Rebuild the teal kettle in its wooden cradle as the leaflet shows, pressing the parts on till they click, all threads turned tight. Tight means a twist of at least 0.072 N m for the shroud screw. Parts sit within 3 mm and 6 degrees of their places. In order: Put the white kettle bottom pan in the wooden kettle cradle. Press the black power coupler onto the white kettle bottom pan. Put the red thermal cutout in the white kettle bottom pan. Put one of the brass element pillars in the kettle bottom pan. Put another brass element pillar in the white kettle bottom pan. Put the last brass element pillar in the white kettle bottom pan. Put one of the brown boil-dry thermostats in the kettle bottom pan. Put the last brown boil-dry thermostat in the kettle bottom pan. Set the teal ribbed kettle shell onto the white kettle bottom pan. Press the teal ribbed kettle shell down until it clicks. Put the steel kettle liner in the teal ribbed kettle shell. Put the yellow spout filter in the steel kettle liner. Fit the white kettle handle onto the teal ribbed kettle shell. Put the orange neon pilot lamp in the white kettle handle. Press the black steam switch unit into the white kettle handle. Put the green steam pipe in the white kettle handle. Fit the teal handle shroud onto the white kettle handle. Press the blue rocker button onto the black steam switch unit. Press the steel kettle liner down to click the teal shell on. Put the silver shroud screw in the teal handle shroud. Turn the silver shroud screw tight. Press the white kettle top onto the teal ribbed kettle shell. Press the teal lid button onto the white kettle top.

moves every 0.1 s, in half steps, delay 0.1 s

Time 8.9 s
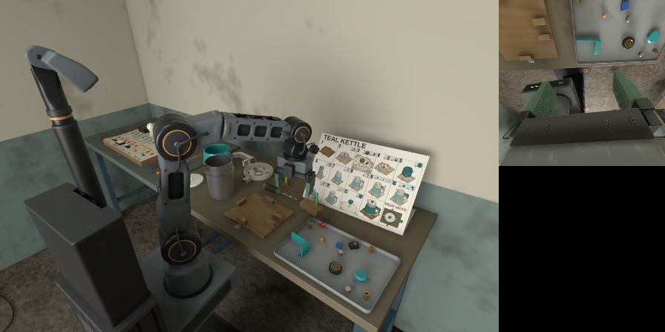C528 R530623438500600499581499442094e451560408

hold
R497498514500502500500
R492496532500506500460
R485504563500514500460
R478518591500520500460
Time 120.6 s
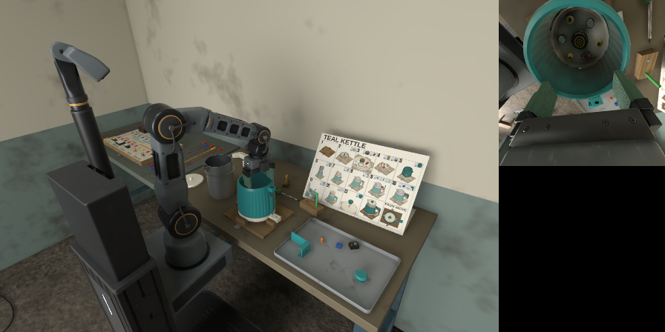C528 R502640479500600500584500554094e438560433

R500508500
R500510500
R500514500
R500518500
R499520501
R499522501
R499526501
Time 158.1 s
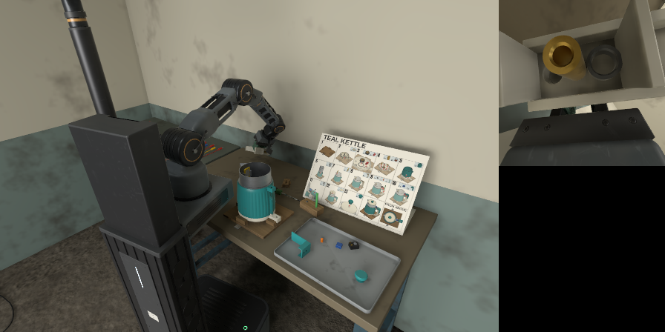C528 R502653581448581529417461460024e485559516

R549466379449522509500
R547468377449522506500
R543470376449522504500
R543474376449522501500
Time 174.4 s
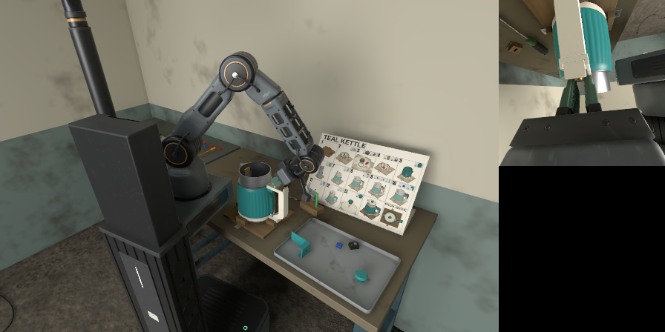C528 R516634467449570549431500428013e491531452

R499470501
R501468499499500499500
R517476489493504498500
R538494479486508497529
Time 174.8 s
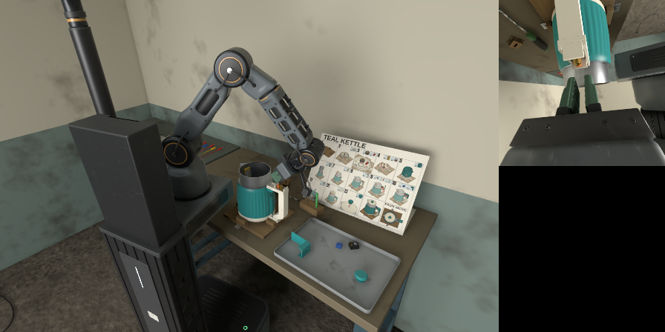C528 R517628467449571548431500428013e488528452

R564520463475516493500
R587540450466522490500
R597554443464524487500
R597560443465526486500
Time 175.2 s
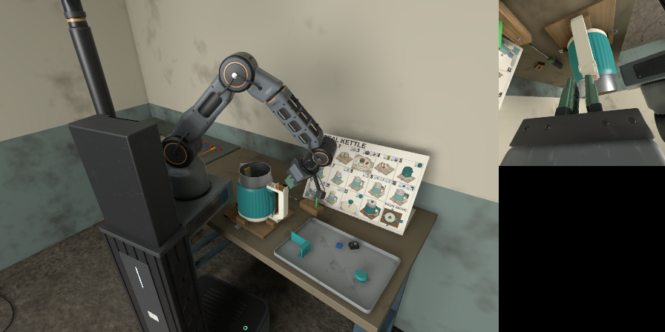C528 R532633459459582539422490438019e491532451

R596564444467528485500
R594564446468528483500
R593566444470526482500
R591568446471528483500
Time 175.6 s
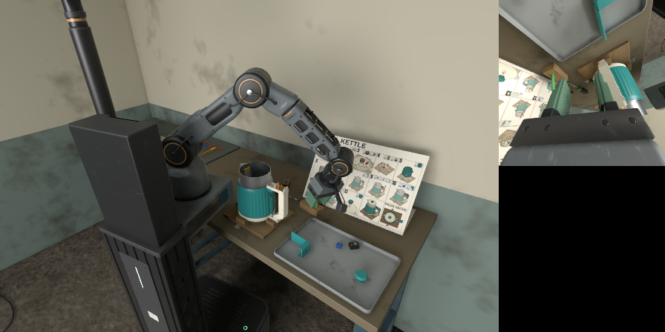C528 R552646447474593525411487457042e501542448

R590570447472528482500
R590572447474528481500
R588574448475528479500
R581576452478526479500
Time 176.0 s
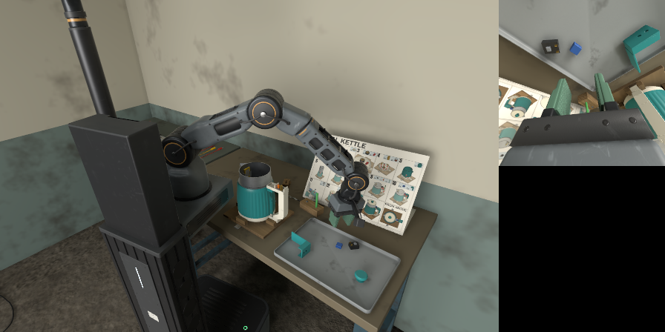C528 R573662434491599508402493481042e511562445

R559566464485518484500
R536550477491512490500
R517526489495506494500
R506510497
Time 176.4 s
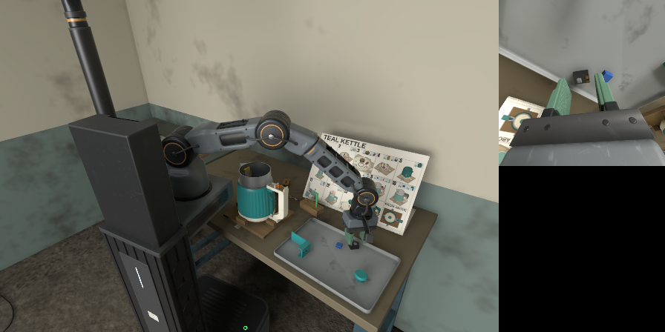C528 R581673428499600501400499491042e514573444

hold
hold
hold
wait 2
R500516500
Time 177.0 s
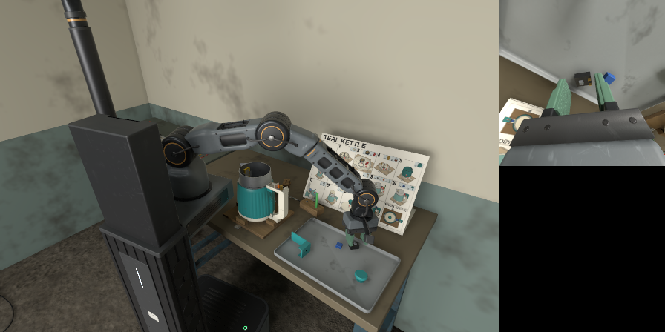C528 R582673428500600500400500491042e514574444

R499534501
R499538501
R500530500
R500518500
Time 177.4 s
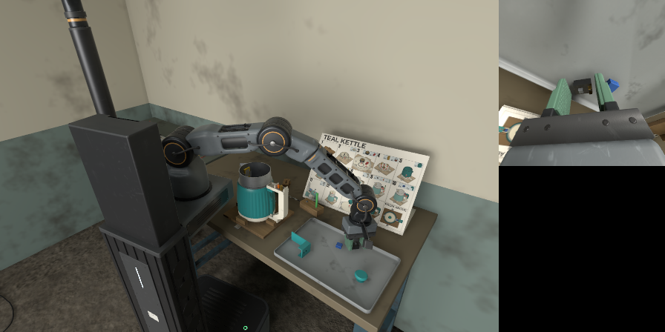C528 R581679428500600500400500491042e515578444

hold
hold
R500500500500502500495
hold
hold
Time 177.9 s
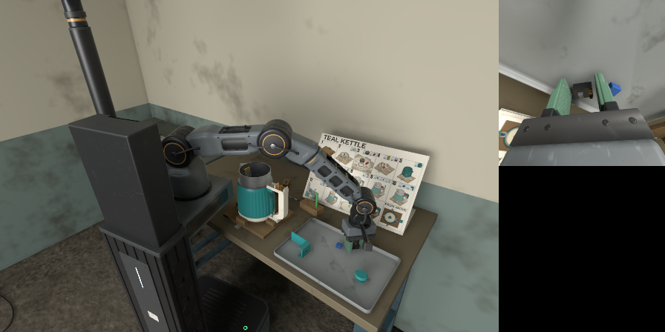C528 R582681428500600500400500491042e515580444

hold
R499500501500500500495
hold
R500498500500500500495
